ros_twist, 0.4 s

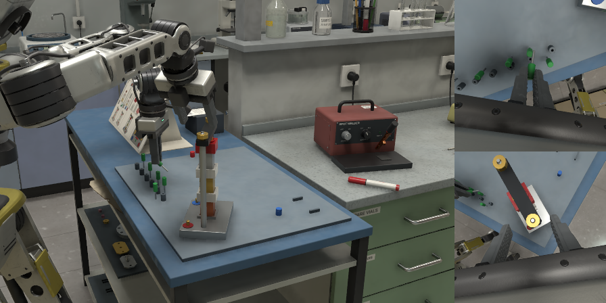R 492 -8 290, 17 45 -87, 93 -36 0, 60. L 350 223 111, 3 0 -100, -12 -99 0, 10. Base. Camera 627 -1059 607, -6 94 -34, 100 7 0

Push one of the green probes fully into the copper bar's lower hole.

right_twist: {linear: {x: 0.020, y: 0.134, z: -0.030}, angular: {x: -0.23, y: 0.05, z: 0.60}}
right_gripper: {position: 0.060}
left_twist: {linear: {x: 0.072, y: -0.144, z: -0.048}, angular: {x: -0.06, y: -0.67, z: 0.08}}
left_gripper: {position: 0.006}
cmd_vel: {linear: {x: 0.000, y: 0.000}, angular: {z: 0.000}}
